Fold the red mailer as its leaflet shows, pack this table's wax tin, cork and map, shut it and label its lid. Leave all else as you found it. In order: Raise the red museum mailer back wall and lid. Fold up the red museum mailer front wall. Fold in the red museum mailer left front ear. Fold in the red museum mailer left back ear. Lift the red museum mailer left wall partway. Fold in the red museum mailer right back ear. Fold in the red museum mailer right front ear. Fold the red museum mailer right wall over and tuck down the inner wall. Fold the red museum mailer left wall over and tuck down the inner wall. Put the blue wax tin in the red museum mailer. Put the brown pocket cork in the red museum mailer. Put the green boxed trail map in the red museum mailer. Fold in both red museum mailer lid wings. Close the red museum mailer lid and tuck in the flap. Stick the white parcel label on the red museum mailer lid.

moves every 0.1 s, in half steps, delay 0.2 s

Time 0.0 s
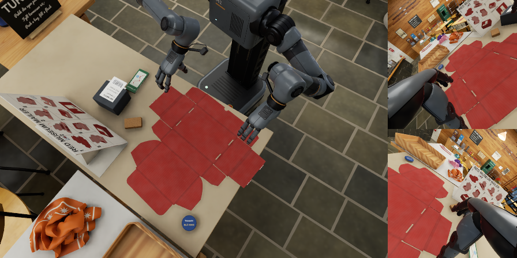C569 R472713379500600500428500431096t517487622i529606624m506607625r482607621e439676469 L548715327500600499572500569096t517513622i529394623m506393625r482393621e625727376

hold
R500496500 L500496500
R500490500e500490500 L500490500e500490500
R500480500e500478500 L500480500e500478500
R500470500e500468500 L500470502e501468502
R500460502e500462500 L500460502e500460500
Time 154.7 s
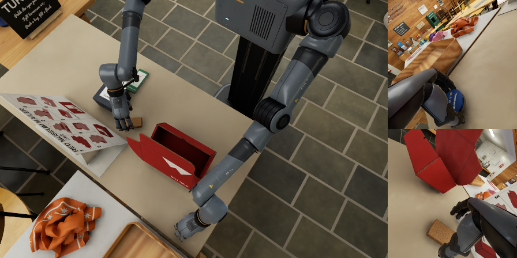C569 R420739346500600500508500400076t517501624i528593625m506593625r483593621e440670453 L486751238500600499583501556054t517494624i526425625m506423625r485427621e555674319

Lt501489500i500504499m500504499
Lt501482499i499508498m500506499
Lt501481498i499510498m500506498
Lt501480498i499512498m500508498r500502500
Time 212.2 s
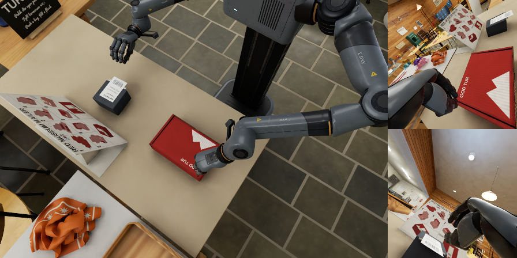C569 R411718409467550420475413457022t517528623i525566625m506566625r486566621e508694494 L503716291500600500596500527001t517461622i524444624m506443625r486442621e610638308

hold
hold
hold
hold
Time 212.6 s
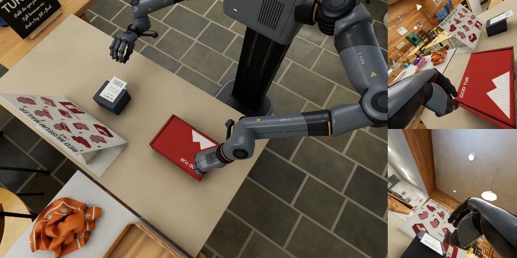C569 R411718409467550420475413456022t517528623i525566625m506566625r486566621e508694494 L503716291500600500596500527005t517464623i524442624m506442624r486442621e610638308

R500500498
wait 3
R497524489e493508488
R491550477e485518470
R488562472e481524460
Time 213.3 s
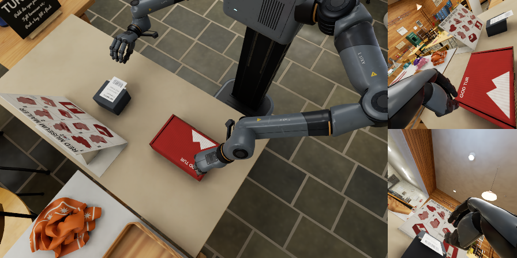C569 R411719409467550420476413456022t517528623i525566625m506566625r486566621e507695493 L503716291500600500596500527005t517464623i524442624m506442624r486442621e610638308

R487560468e477522458
R485548459e473520459
R480534454
R483518459
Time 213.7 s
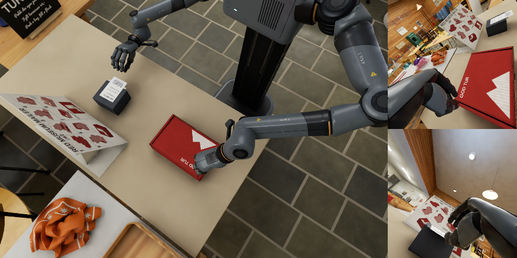C569 R408732402467550420475413457022t517528623i525566625m506566625r486566621e502699484 L503716290500600500596500527005t517464623i524442624m506442624r486442621e610638308

R487506468
R490502475500500500500
R491502477
R493500486
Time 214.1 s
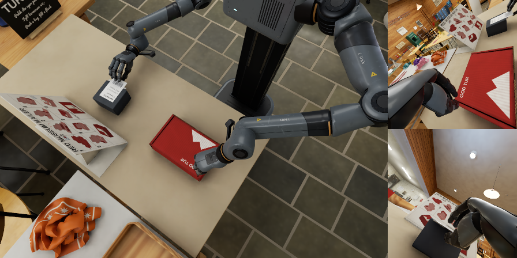C569 R405735394467550420476413456022t517528623i525566625m506566625r486566621e498701478 L503716290500600500596500527005t517464623i524442624m506442624r486442621e610638308

R497500495
hold
Rt500502500i500497500m500497500r500496500
Rt500504500i499494500m500495500r501494500
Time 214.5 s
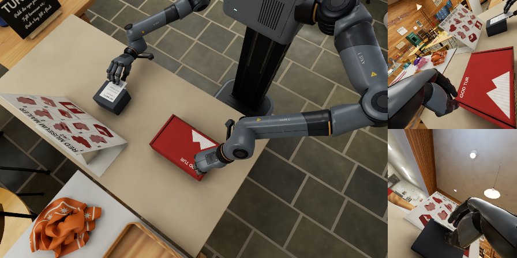C569 R403735391467550420476413457022t517528623i525566625m506566625r486566621e497702477 L503716290500600500596500527005t517464623i524442624m506442624r486442621e610638308

Rm500495500
Rt500503501i499494500m500495500r501494500
Rt500503501i499494500m500495500r501494500
Rt500504500i499494500m500495500r501494500
Rt500506500i499493500m500494500r501494499
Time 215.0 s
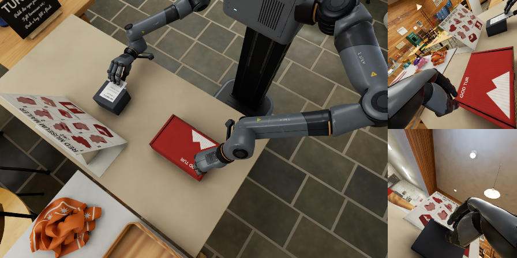C569 R403735391467550420476413457011t517532624i525559625m506560625r486559621e497702477 L503716290500600500596500527005t517464623i524442624m506442624r486442621e610638308

Rt500506500m500494500
R500498500t500506500m500498500r500499499
R503494505t501510496i499493497m500497498r500498499
R506488510t502519492i499487494m500494496r500497499
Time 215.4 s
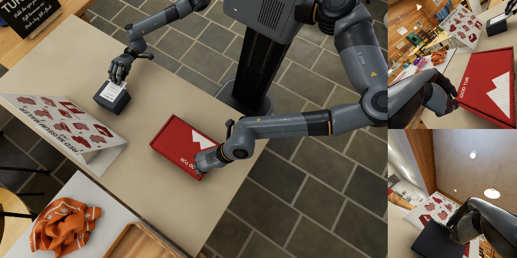C569 R404735391467549420476413457001t517536624i524553626m506554626r487553621e497702477 L503716291500600500596500527005t517464623i524442624m506442624r486442621e610638308

R510478519t504526487i499482491m500491495r500496498
R517468531t504524489r500496498e517486541
R520454544r500496498
R521444550t504521490r500499500
